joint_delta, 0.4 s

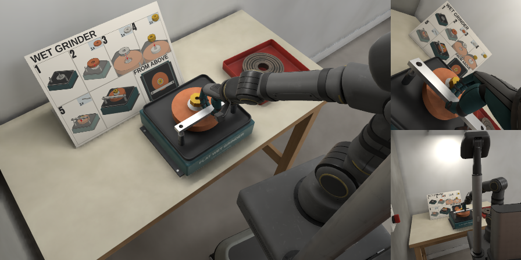R joints -22 -12 9 137 -32 19 46, 388 172 159, 7 2 -100, 97 22 7, 17, tips 13 24 104, 19 54 106, 6 54 105. Torso joints 504. Base. Camera -126 464 881, 52 -25 -81, -42 -91 2

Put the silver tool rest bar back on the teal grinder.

R513508514507478487525485t501515495i499492498m499492497 B500500500
